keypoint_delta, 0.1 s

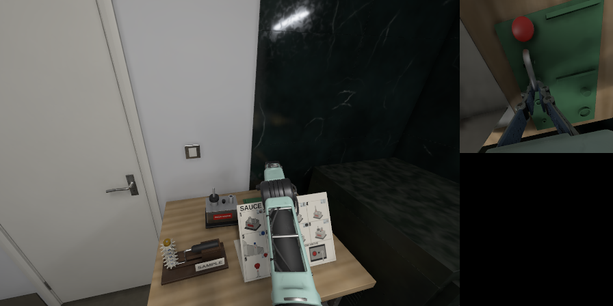R 260 699 736, 17 98 3, -19 1 98, 12. Base. Camera 754, 0 43 90, 100 0 0

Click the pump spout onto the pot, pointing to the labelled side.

R499485500497501512501501489 B500500500
